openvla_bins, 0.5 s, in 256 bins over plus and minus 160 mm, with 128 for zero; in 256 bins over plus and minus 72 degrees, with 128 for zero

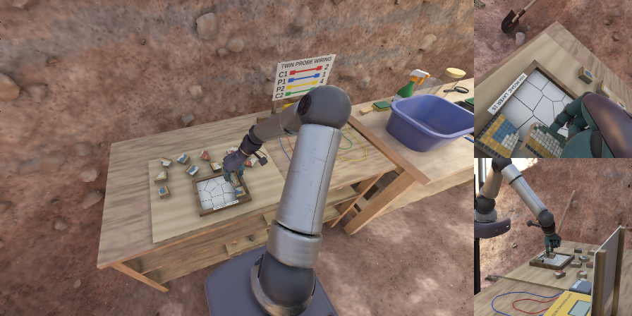R -16 87 852, 0 66 75, -93 28 -24, 24, tips 15 19 124, 15 72 125, 6 45 63, -10 43 56, -22 42 51. Base. Camera 783, 0 -66 -75

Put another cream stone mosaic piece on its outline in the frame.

129 127 129 128 127 127 24 128 128 128 128 128 128 128 128 128 128 128 128 128 128 128 128 128 128
